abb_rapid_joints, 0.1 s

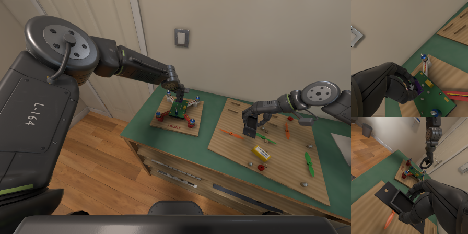R joints 104 87 -106 114 113 -58 -39, 428 -318 173, 0 0 -100, 50 87 0, 36, tips 13 13 105, 20 62 105, 5 62 106, -9 36 47, -18 35 43. L joints 115 4 -138 79 93 -28 58, 618 -23 137, -1 0 -100, -92 38 1, 16, tips 13 -25 104, 20 -54 105, 6 -53 105, -9 -35 47, -18 -35 43. Torso joints 754. Base. Head 0 50. Camera 130 -3 560, 64 0 -77, 0 -100 0
T_ROB_R: MoveAbsJ [104.4,86.6,-105.5,114.2,112.6,-58.2,-39.3], vmax, fine, tool0;
T_ROB_R: g_MoveTo 36.5;
T_ROB_R: Set_thumb [12.5,12.6,105.0];
T_ROB_R: Set_index [20.3,61.5,105.3];
T_ROB_R: Set_middle [5.0,61.7,105.5];
T_ROB_R: Set_ring [-8.9,35.9,47.1];
T_ROB_R: Set_little [-18.4,35.1,43.0];
T_ROB_L: MoveAbsJ [114.9,3.7,-138.0,79.1,92.9,-27.6,58.4], vmax, fine, tool0;
T_ROB_L: g_MoveTo 15.7;
T_ROB_L: Set_thumb [12.6,-25.2,104.2];
T_ROB_L: Set_index [20.4,-53.6,105.0];
T_ROB_L: Set_middle [5.8,-53.4,105.0];
T_ROB_L: Set_ring [-8.7,-35.4,47.3];
T_ROB_L: Set_little [-18.2,-35.1,42.8];
Set_torso [754.0];
Set_base [0.0,0.0,0.0];
Set_head [0.1,49.9];

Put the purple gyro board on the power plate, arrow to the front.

T_ROB_R: MoveAbsJ [104.5,86.6,-105.4,114.3,112.6,-58.3,-39.1], vmax, fine, tool0;
T_ROB_R: g_MoveTo 21.6;
T_ROB_R: Set_thumb [13.8,28.4,102.9];
T_ROB_R: Set_index [19.5,54.6,103.9];
T_ROB_R: Set_middle [4.5,54.0,103.5];
T_ROB_R: Set_ring [-8.6,35.6,47.3];
T_ROB_R: Set_little [-18.0,34.6,43.8];
T_ROB_L: MoveAbsJ [110.0,1.7,-137.9,76.0,82.8,-30.2,70.9], vmax, fine, tool0;
T_ROB_L: g_MoveTo 1.2;
T_ROB_L: Set_thumb [13.4,-35.4,101.3];
T_ROB_L: Set_index [18.8,-48.3,103.1];
T_ROB_L: Set_middle [5.4,-47.7,102.9];
T_ROB_L: Set_ring [-8.8,-35.6,47.2];
T_ROB_L: Set_little [-17.9,-35.2,42.6];
Set_base [-0.1,0.0,0.0];
